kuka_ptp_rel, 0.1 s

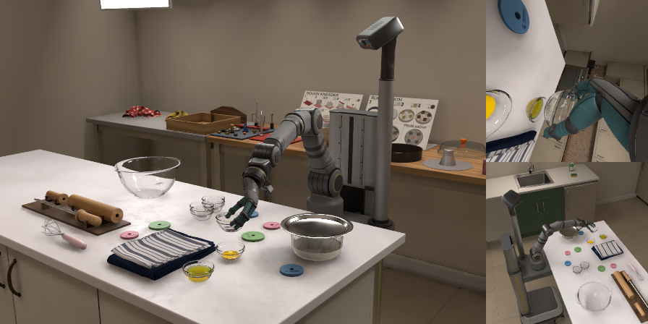R joints 0 23 13 82 -7 18 -59, 660 88 135, 61 -41 -68, 56 83 0, 71, tips 16 -2 105, 19 80 105, 2 82 105. Torso joints 467. Base. Camera 1662 970 614, -74 -62 -24, -64 77 -2

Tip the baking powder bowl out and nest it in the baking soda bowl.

PTP_REL {A1 0.97, A2 -2.54, A3 -0.84, A4 2.73, A5 0.23, A6 -0.26, A7 0.75}
GRIP(55.6)
